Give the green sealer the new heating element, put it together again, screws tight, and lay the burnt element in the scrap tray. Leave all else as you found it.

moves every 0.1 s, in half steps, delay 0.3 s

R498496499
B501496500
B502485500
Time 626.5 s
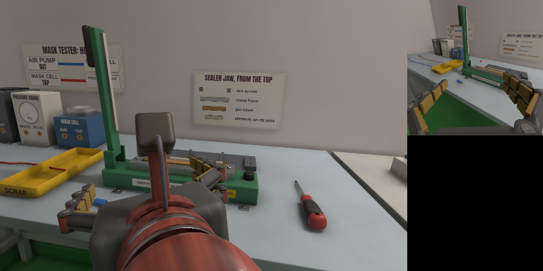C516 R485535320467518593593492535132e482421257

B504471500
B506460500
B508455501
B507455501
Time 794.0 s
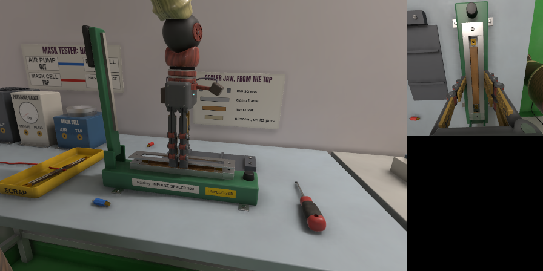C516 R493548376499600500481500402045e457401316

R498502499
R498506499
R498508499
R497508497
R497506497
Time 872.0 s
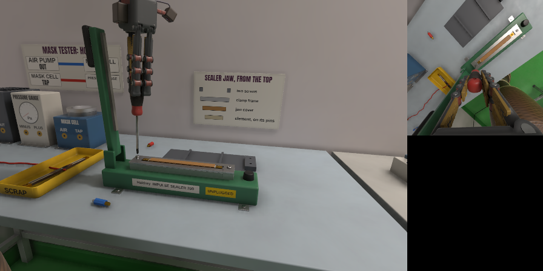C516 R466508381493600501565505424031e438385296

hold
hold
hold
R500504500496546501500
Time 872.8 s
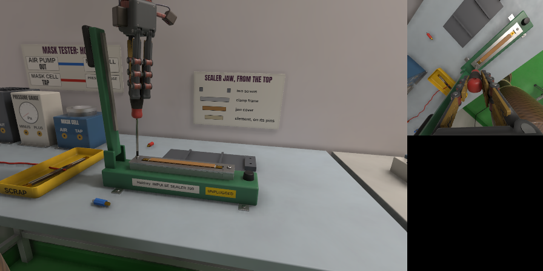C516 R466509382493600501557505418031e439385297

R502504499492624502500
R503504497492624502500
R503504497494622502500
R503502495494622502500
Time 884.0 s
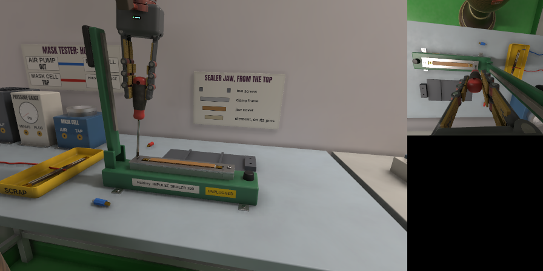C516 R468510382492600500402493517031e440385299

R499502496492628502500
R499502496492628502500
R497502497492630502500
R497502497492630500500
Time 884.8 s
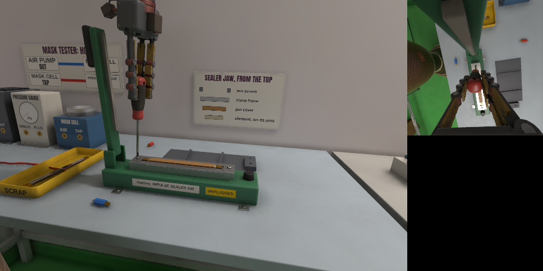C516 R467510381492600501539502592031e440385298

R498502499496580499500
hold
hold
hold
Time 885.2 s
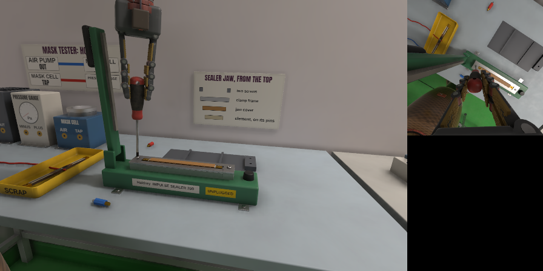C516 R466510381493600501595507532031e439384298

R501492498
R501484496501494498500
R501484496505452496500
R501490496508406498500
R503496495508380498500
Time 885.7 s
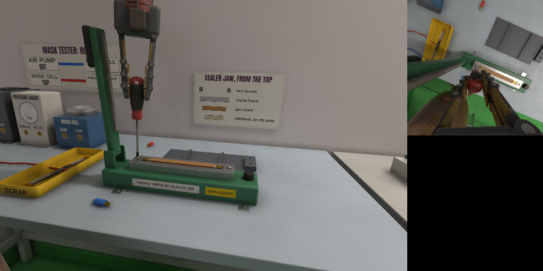C516 R466510381493600501596507526031e439384298

R504498499508374498500
R504498499510372497500
R502498499510372497500
R501496498510374497500
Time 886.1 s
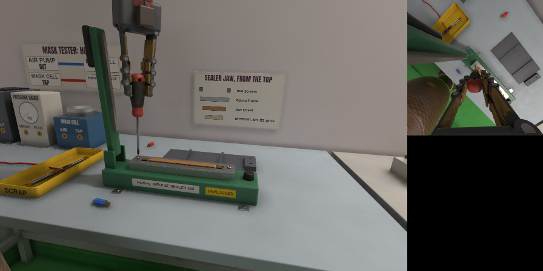C516 R467508381493600502569503572031e439384297

R502498499508374498500
R502496501508374498500
R501498502510374497500
R499496502510374497500
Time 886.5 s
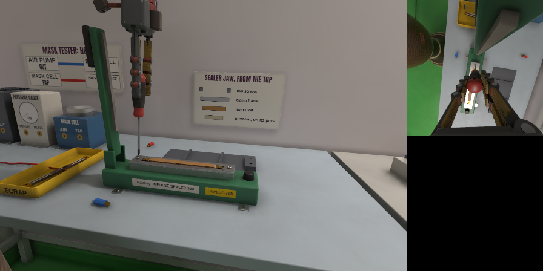C516 R468509381493600502487497599031e439384297

R498496501510372497500
R498496501510372497500
R498498499510374497500
R496496499510374497500
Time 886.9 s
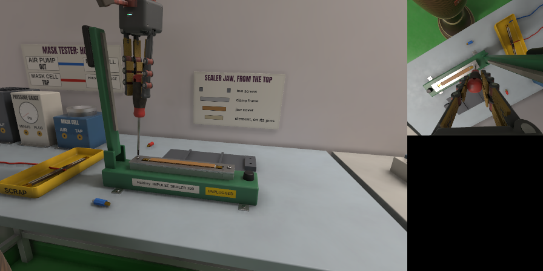C516 R468509382493600501415493552031e439385298

R496496499510374497500
R496496499510372497500
R496498499510372497500
R495496497510374497500
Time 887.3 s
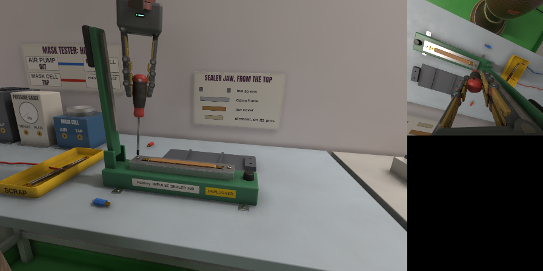C516 R468509382493600501406494465031e439385298

R497496497510374497500
R496496495510374497500
R496498495510382497500
R497504497506422498500
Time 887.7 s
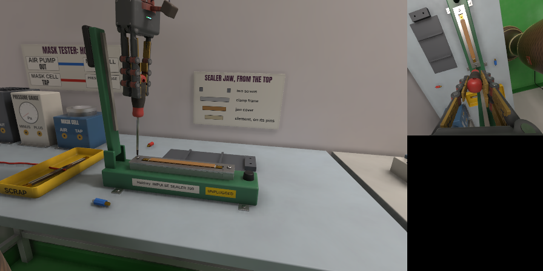C516 R467509382493600501469499405031e439385298

R499510498502476499500
R502508499498544501500
R502504499494596502500
R502502499492622502500
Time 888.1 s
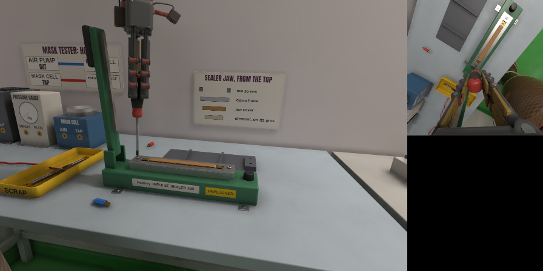C516 R466509382493600501544504410031e439385297

R502502499492628502500
R502502499492628502500
R504502499492628502500
R504502499492628502500
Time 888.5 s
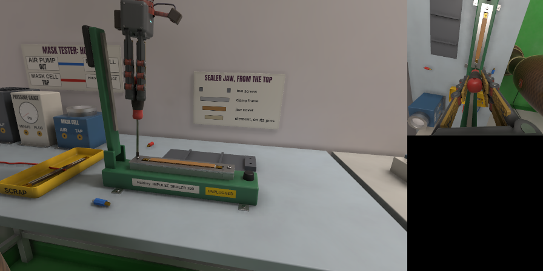C516 R467510382493600501493501400031e439385298

R503502497492630502500
R503502495492630502500
R503502495494628502500
R501502496494628502500
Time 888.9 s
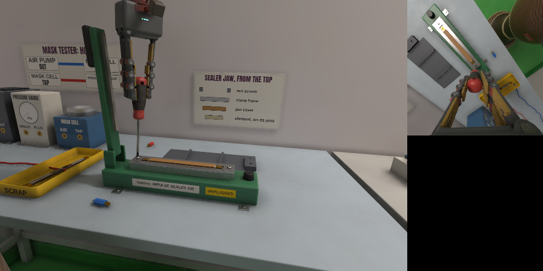C516 R467510382493600500418495443031e440386299

R501502496492628502500
R499502496492630502500
R498502494494630502500
R498502494494628500500
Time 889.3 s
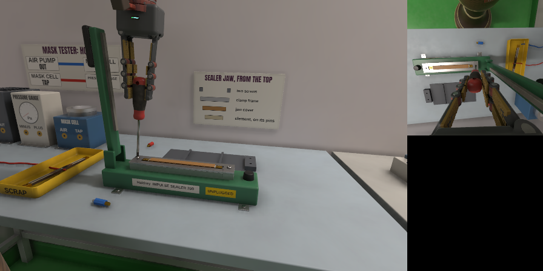C516 R468510382493600500404493528031e440385299

R498502494494628500500
R497502497492630502500
R497502497492630500500
R498502499492628500500
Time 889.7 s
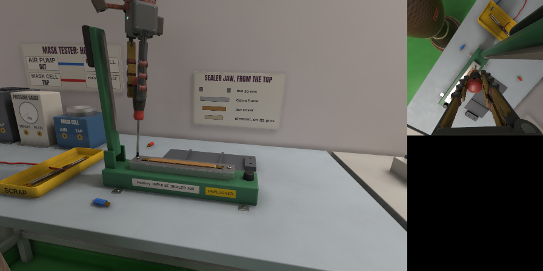C516 R468510381492600501463496593031e440385298

R498502499492628500500
R498502499492628500500
R498500499494620500500
R498492499496580499500
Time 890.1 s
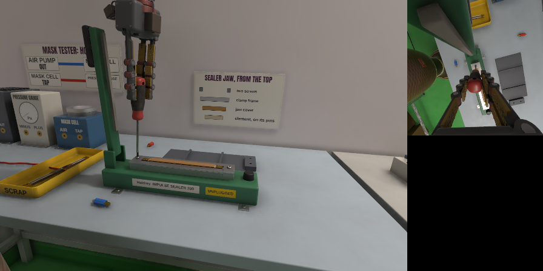C516 R467510381492600501549503587031e440385298

R499484498499526498500
R501484498506458498500
R503490495508406498500
R503496495508378498500
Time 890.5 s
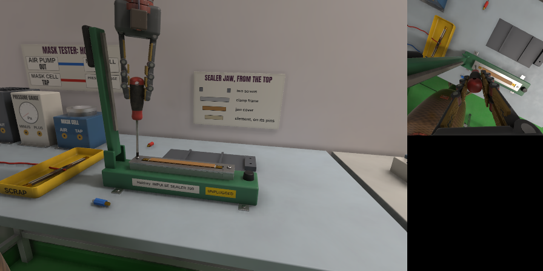C516 R466510381493600501596507528031e439384298

R503498497510374497500
R502498499510374497500
R501498498510374497500
R502496499510372497500
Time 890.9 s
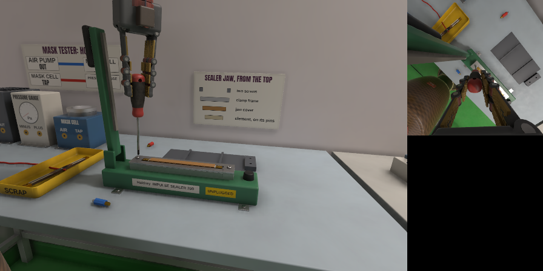C516 R467508381493600502569504572031e439384297

R502498499510374497500
R502496501509374495500
R502498499509374495500
R500496500510372497500
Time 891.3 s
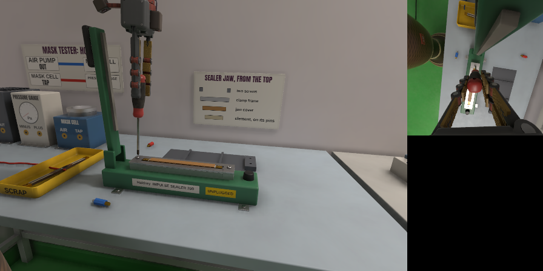C516 R467509381493600502487497599031e439384297

R498496501508372498500
R499496502510374497500
R497498503510374497500
R496498499510374497500
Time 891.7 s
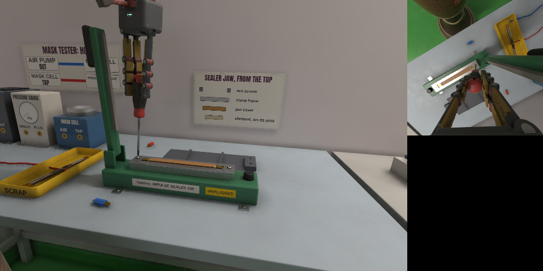C516 R468509381493600502415493551031e440385297

R496496499509372495500
R495496497510372497500
R495496497510374497500
R497496497510374497500
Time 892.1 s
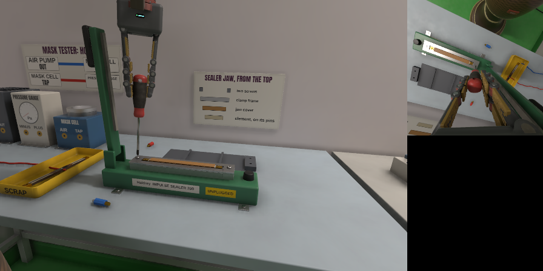C516 R468509382493600501406494465031e440385298

R497496497510374497500
R497496497510374497500
R496496495510382497500
R497496497506422498500
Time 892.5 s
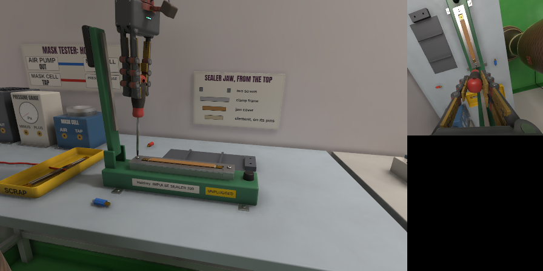C516 R467509382493600501469499405031e439385298

R499496496502468499500
hold
hold
R499504498
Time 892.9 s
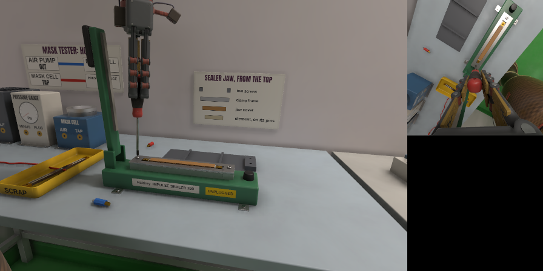C516 R466509382493600501544504410031e439385297

R499510498500508500500
R500510500496548501500
R502502501494594502500
R502502499492622502500
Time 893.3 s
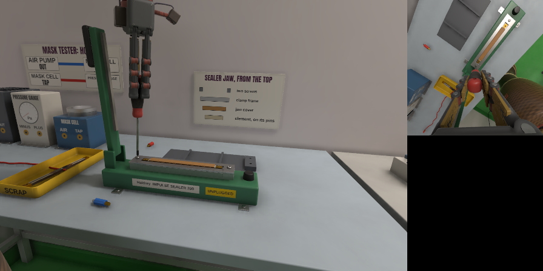C516 R466509382493600501546504411031e439385297

R502502499492628502500
R502502499492628502500
R502502499492628502500
R503502497492628502500
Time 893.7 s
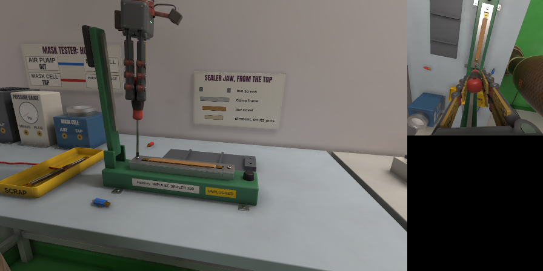C516 R467510382493600501493500400031e439386299

R503502497492628502500
R503502495492628502500
R501502496492628502500
R501502496494628502500
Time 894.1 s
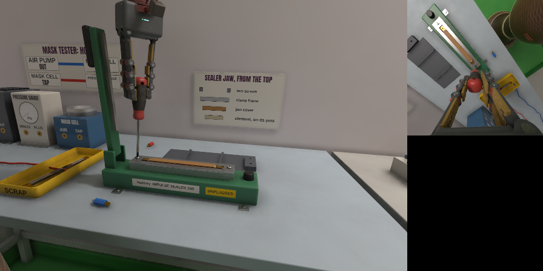C516 R467510382493600500418495443031e440386299

R500502494494630502500
R500502494494630502500
R499502496492628500500
R499502496492628500500
